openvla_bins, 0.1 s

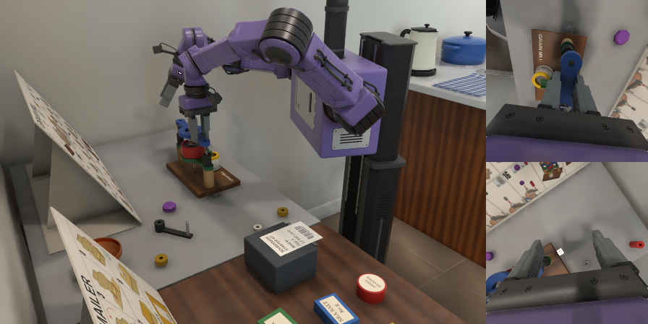R -256 -209 1342, -48 82 31, -15 -43 89, 82. L -123 -74 1173, 2 90 44, -88 22 -42, 24. Base. Camera 613, -2 -90 -44

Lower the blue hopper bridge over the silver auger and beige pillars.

128 128 128 128 128 128 222 128 128 128 128 128 128 0 128 128 128
